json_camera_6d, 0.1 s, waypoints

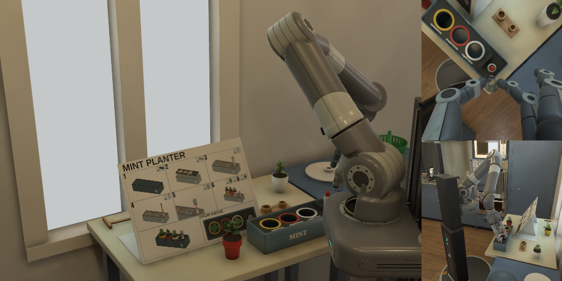R 395 116 2090, -23 87 45, 32 -37 88, 21, tips 0 -24 175, 30 96 176, 0 21 178, -30 95 176. Base. Camera 1060, -1 -93 -37
{"arm": {"position": [0.395, 0.116, 2.090], "rotation": [-0.920, -0.343, 0.188, 0.315, -0.366, 0.876], "gripper": 0.021, "thumb": [0.000, -0.024, 0.175], "index": [0.030, 0.096, 0.176], "middle": [0.000, 0.021, 0.178], "ring": [-0.030, 0.095, 0.176]}, "base": [0.000, 0.000, 0.000]}

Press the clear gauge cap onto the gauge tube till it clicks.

{"arm": {"position": [0.394, 0.116, 2.090], "rotation": [-0.923, -0.338, 0.182, 0.307, -0.366, 0.878], "gripper": 0.007, "thumb": [0.000, 0.001, 0.166], "index": [0.030, 0.096, 0.176], "middle": [0.000, -0.015, 0.160], "ring": [-0.030, 0.095, 0.177]}, "base": [0.001, 0.000, 0.000]}
